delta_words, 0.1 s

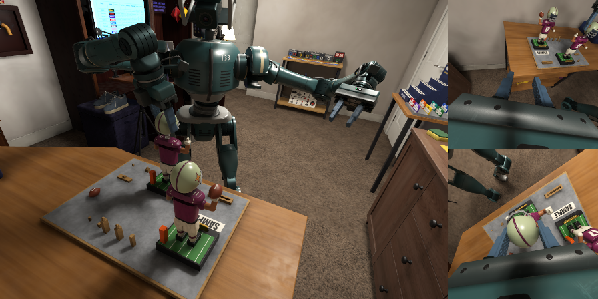R -138 266 562, 18 97 19, 72 0 -69, 55. L 363 244 620, -58 54 -61, -72 1 69, 40. Base. Camera 1306, 4 51 86, 100 -7 0

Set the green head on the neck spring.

R down 7 away 1 close 10
